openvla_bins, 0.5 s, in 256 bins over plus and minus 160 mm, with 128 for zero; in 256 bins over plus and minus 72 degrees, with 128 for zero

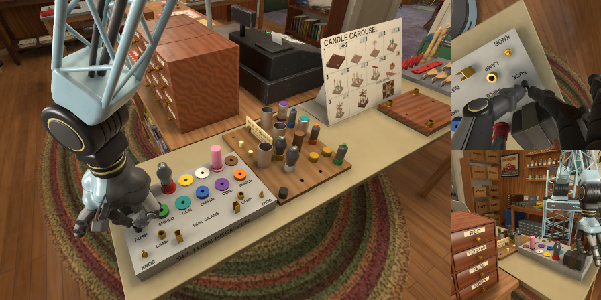R -203 155 538, -3 72 69, -100 -3 -1, 3, tips 0 -14 176, 30 106 171, 0 12 179, -30 105 171. Camera 560, -3 -73 -68

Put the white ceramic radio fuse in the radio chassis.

128 128 128 128 128 128 23 128 122 128 128 128 128 128 133 128 128 128 128
